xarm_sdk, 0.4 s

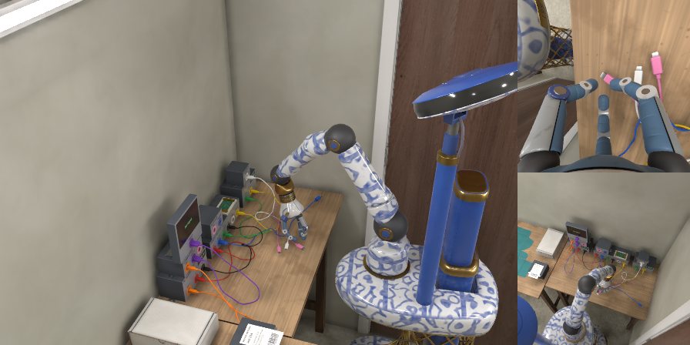R 380 -105 894, -31 21 -93, 77 -52 -38, 21, tips 0 -19 147, 16 10 147, -16 9 147. Base. Camera 140 1453 2189, 20 -82 -54, -98 -21 -4
arm.set_servo_cartesian([380.4, -105.5, 893.6, -158.0, 0.0, 55.6])
arm.set_gripper_position(127)
arm.move_thumb(0.0, -18.7, 147.0)
arm.move_index(16.4, 9.5, 147.0)
arm.move_middle(-15.9, 8.9, 146.7)
base.move(0.0, 0.0, 0.0)

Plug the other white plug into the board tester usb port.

arm.set_servo_cartesian([377.1, -102.9, 875.5, -157.9, 0.0, 55.8])
arm.set_gripper_position(126)
arm.move_index(16.3, 9.5, 147.0)
arm.move_middle(-15.4, 9.1, 147.1)
base.move(0.2, -0.1, 0.0)
